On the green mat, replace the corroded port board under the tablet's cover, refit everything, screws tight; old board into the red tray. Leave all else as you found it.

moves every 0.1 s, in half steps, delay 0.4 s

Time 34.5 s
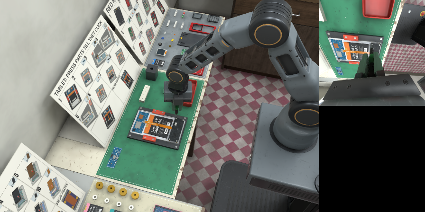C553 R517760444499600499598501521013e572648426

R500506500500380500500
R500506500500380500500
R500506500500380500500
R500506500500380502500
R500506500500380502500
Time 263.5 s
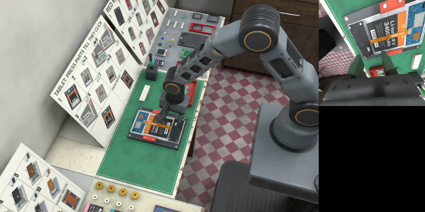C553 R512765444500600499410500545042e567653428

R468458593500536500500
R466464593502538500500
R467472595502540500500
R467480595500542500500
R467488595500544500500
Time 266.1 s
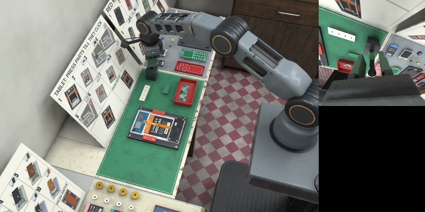C553 R492764504501600497477503597035e555687457

R500500500500500500491
hold
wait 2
R500500500500500500491
hold
R500500500500500500492
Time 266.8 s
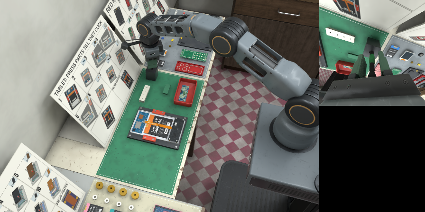C553 R492765504501600498477503597026e555687457

hold
R500500500500500500494
hold
R500500500500500500494
hold
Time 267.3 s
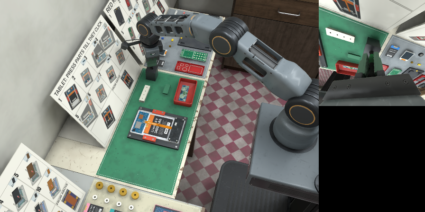C553 R492765504501600498477503597013e555687457

hold
R500482500
R500462500
R500436500502500501500
R503426495504498501500
R513434470502484501500
R524458442500468500500
R533482421500458500500
R539498410500452500500
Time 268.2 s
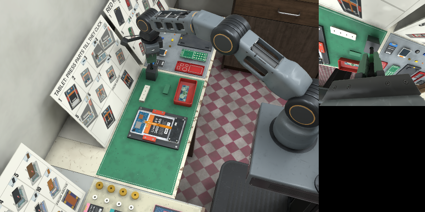C553 R492755504500600499477501597013e557680455

R542506405500448500500
R542506405500448498500
R540508407500450498500
R540508405498450499500
R542508405498448499500
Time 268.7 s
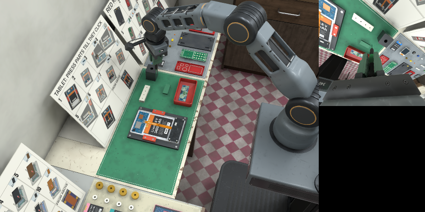C553 R499748486499600500446500584013e565660443

R540508407500448500500
R539512410500450500500
R535516419498456500500
R524524442498468499500
R514528465500482498500
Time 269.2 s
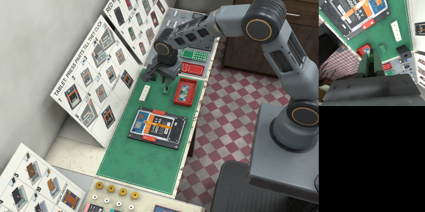C553 R510750460500600500414500550013e573649431

R505524486500492500500
R503516495
hold
hold
hold
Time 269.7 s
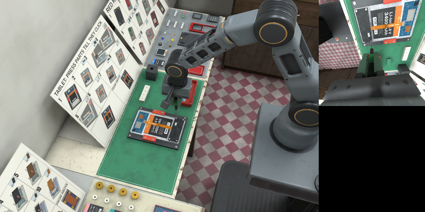C553 R516756444500600500403500523013e574647425

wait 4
R500504500
R500508500
R500510500
R500508502
R500508502
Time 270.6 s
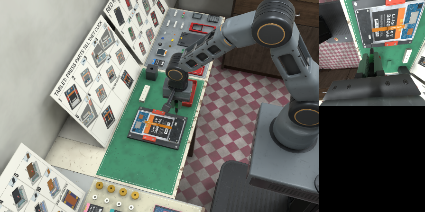C553 R516757444500600500403500522013e573647426

R500508500500508500500
R500506500500542500500
R500504500500574500500
R500504500500558500500
R500504500500524500500
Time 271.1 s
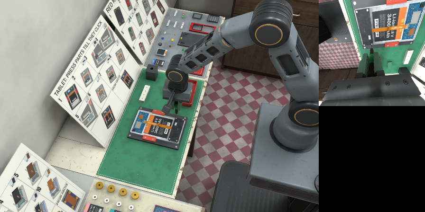C553 R516760444500600500403500523013e572648426

hold
hold
R500504500500546500500
R498506500500592500500
R498506500500614500500
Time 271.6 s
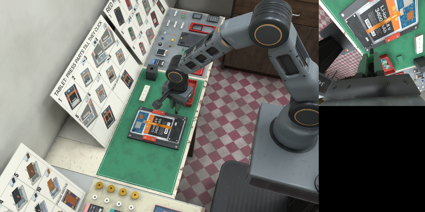C553 R516760444500600500418500557013e572648426

R498506500500616500500
R500506500500614500500
R500506500500614500500
R500506502500616500500
R500506502500616500500
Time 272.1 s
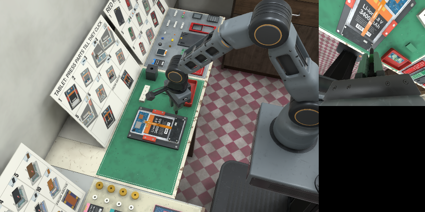C553 R516760444500600500468500595013e572649426

R500506500500616500500
R500506500502614500500
R500506500502614500500
R500506500500616502500
R500506502500616502500
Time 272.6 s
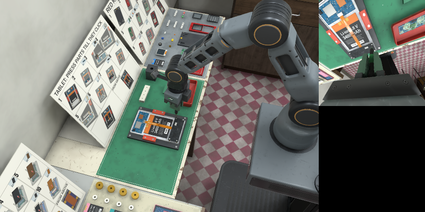C553 R516760444500600499566500575013e572649426

R500506500500614500500
R500506500500614500500
R500506500500616502500
R500506500500616502500
R500506500500616500500
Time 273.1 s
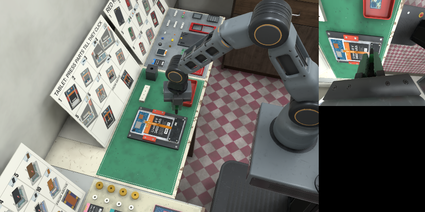C553 R516760444500600500598500480013e572649426

R500506500500614500500
R500504500500608500500
R500500500502570500500
R500494500502518500500
R500492500500456500500
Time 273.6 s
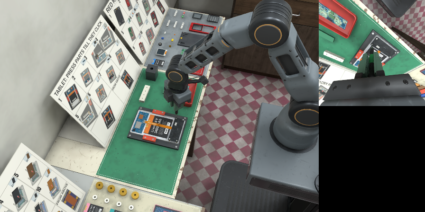C553 R517760444500600499532499405013e572648426

R500494500500408500500
R499498502500386500500
R498500500500384500500
R500500500498382500500
R500500500500382500500
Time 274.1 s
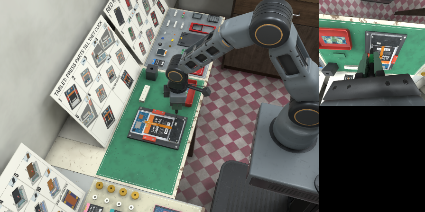C553 R517759444500600500515500401013e573648426

R500500502500382500500
R500500500500382500500
R500500500500382498500
R500500500500382498500
R498502500500380500500
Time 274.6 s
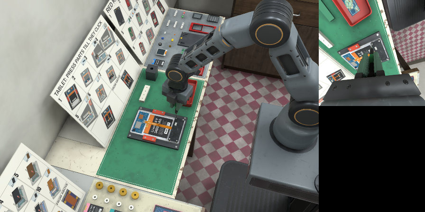C553 R516759445500600500594500466013e573648426

R500502500500380500500
R500500498500382500500
R500500498500382500500
R500500500500382500500
R500500500500382498500
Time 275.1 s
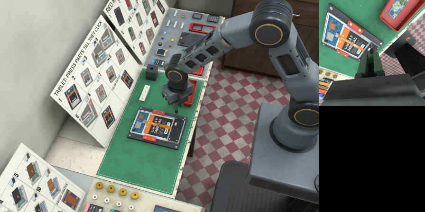C553 R516759445500600500574500567013e572648426

R500500500500380498500
R500502500500380500500
R502502500500382500500
R502500500500382500500
R500500500500382500500
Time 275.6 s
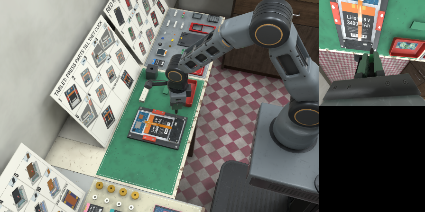C553 R516759444500600500475500597013e572648426

R500500500500390500500
R500500500500428500500
hold
hold
hold
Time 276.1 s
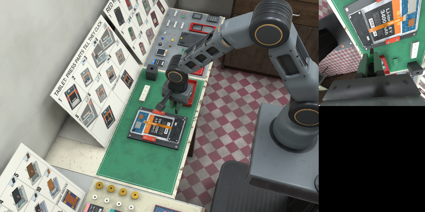C553 R516759444500600500403500524013e572648426

R500504500
R500508500500506500500
R500508500500546500500
R500506502500592500500
R500506502500616500500
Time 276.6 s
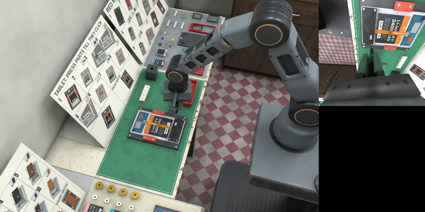C553 R516760444500600500400500502013e572648426

R499506502500620500500
R500506500500620500500
R500506500500620500500
R500506500500620500500
R500506502500620500500
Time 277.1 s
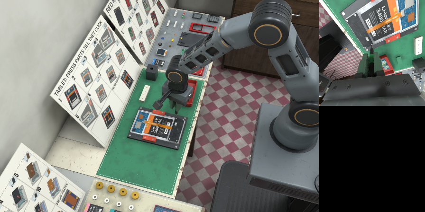C553 R516760444500600500429500571013e572648426

R500506502500620500500
R500506500500620500500
R500506500500620500500
R500506500500620500500
R500506502500620500500
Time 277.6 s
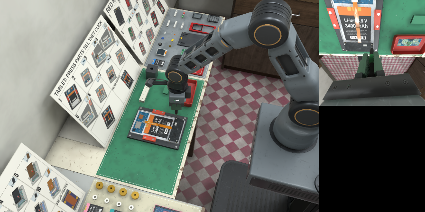C553 R516760444500600499530501595013e572649426

R500506500500620500500
R500506500500620500500
R500506500502620500500
R500506500500620500500
R500506500500620502500
